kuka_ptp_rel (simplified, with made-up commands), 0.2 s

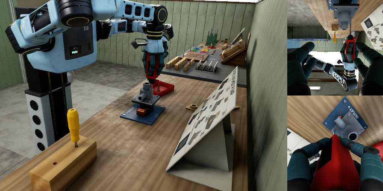R joints 116 10 -105 82 -62 82 113, 461 24 1075, 0 4 -100, -70 71 3, 17, tips 20 -16 129, 19 17 130, -19 18 130, -19 -17 130. L joints 70 93 -71 113 -25 71 6, 379 235 1098, 0 -91 -42, 100 -1 0, 80, tips 19 48 131, 19 -48 131, -19 -48 131, -19 48 131. Torso joints 711. Base. Camera 762 -772 1326, -36 85 -39, 91 41 5

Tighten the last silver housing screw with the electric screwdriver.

R: PTP_REL {A1 -0.01, A2 0.10, A3 -0.03, A4 0.18, A5 -0.04, A6 -0.08, A7 0.06}
R: GRIP(1.9)
L: GRIP(79.8)
